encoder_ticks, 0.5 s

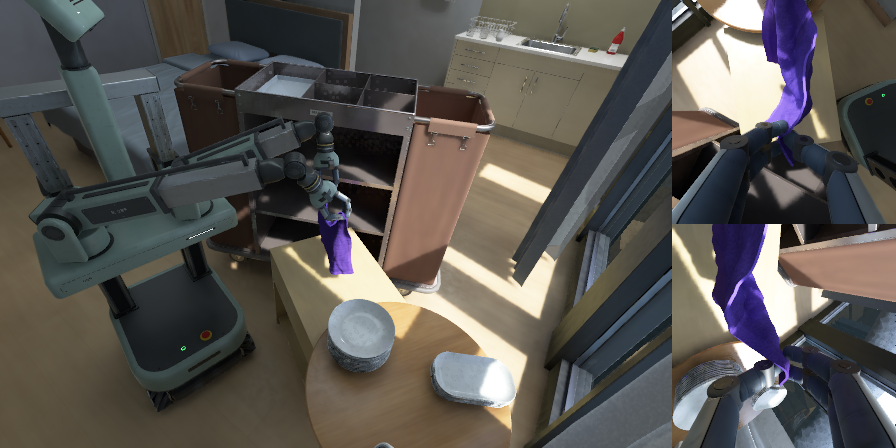R joints -55 104 262 2 -65 -26, 508 506 906, 33 54 -78, 4 82 58, 0, tips 0 -6 143, 12 7 144, -12 7 143. L joints 60 112 99 16 -108 8, 349 570 886, 25 -9 -96, -46 -89 -4, 0, tips 0 7 146, 12 -3 148, -12 -3 147. Torso joints 422. Camera 1126 -104 1594, -56 52 -64, 65 76 6
1419,3231,262,2073,1308,1747,0,0,-6,143,12,7,144,-12,7,143,2735,3318,99,2227,819,2134,0,0,7,146,12,-3,148,-12,-3,147,422

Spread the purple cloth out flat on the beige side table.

1380,3136,256,2077,1596,1740,0,0,2,140,12,-4,138,-12,-3,139,2769,3297,87,2025,958,2109,0,0,-24,125,12,24,131,-12,23,132,422
